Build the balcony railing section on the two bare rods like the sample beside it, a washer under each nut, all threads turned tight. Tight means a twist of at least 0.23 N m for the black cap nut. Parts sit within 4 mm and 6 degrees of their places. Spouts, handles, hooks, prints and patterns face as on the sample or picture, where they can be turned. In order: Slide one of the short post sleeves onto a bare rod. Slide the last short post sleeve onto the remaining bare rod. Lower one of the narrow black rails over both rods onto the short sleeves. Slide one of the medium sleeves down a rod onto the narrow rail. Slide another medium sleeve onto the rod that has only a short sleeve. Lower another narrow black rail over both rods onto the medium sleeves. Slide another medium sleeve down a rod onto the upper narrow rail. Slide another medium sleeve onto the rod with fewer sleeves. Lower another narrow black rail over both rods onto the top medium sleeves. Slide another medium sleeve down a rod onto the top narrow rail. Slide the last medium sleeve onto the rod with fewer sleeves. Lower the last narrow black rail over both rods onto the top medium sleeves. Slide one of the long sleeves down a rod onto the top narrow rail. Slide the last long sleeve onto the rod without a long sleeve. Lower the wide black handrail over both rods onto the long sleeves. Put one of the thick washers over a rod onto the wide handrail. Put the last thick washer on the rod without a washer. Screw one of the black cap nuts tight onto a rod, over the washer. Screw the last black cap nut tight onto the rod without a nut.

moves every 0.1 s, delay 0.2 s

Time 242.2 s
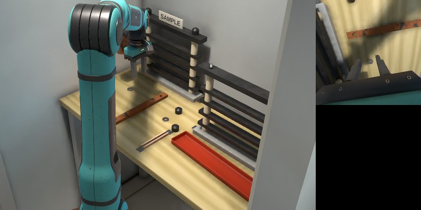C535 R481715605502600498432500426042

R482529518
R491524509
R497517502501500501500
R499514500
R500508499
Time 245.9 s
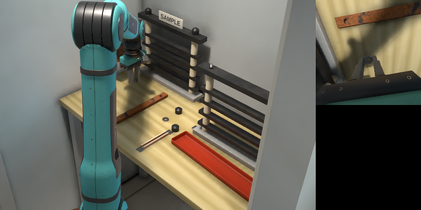C535 R478724609500600500433500426025

R535453463
R535454462
R535455462
R536456461
R537456461
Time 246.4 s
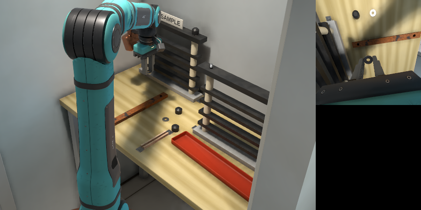C535 R493703593500600500433500426025

R537457461
R538458460
R538460459
R539461458
R540463458
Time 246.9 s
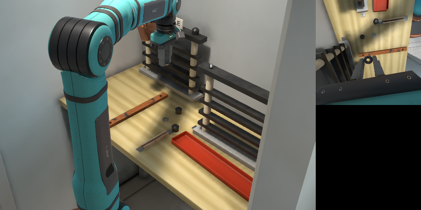C535 R509684576499600500433500426025

R541465457
R541467457
R542469456
R542472456
R540479459
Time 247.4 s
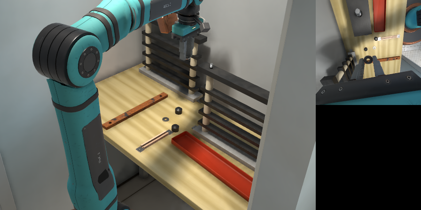C535 R527668557499600501433500426025

R534486465
R523498476
R513505487
R505507495
hold
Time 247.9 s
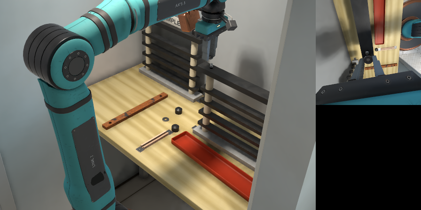C535 R543660540499600500433500426025

hold
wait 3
R499500500
hold
hold
hold
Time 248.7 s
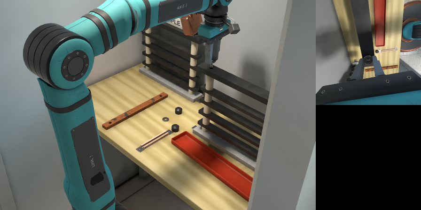C535 R544662539500600500433500426025

R499502500
R498506500
R498509500
R499510500
R499510500
R500513500500500500522
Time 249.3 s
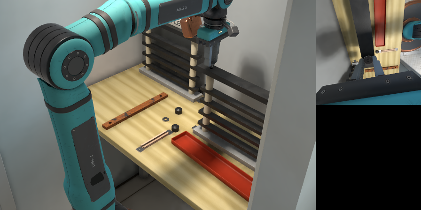C535 R544664540500600500433500426025

R499510499
hold
R499499499
hold
hold
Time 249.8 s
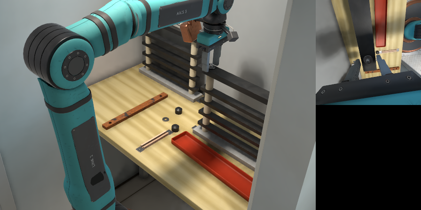C535 R544668540500600500433500426047

R494497502
R487495504
R480494507
R475494509
R472497511
R470501512
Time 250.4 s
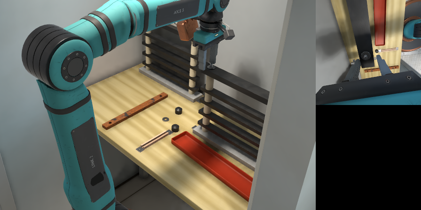C535 R540667541500600500433500426047

R466510510
R462521508
R463536506
R467549507501500501495
R473558509
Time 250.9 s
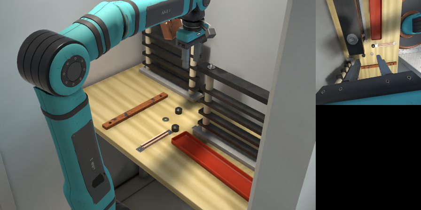C535 R526670546501600500433500426047

R478561512
R482561515500500500500
R485561517
R486561519
R487560520
